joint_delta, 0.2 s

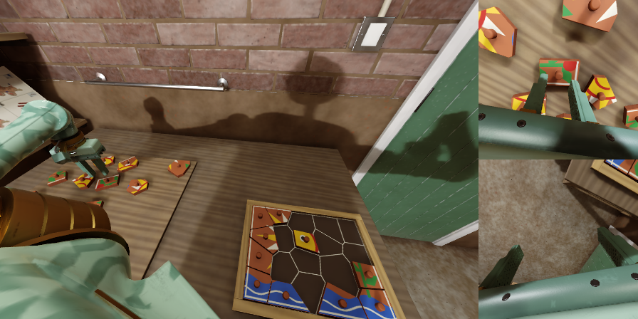R joints 102 78 -73 122 -128 131 -158, 402 -364 1000, 1 1 -100, 42 91 1, 110. L joints 127 126 -103 95 120 -123 61, 185 677 881, 1 -1 -100, -75 66 -2, 32. Torso joints 245. Base. Head 37 42. Camera 173 50 1286, 59 45 -67, 60 -80 0

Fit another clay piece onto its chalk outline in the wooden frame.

L533504472487475505485500 B500500500
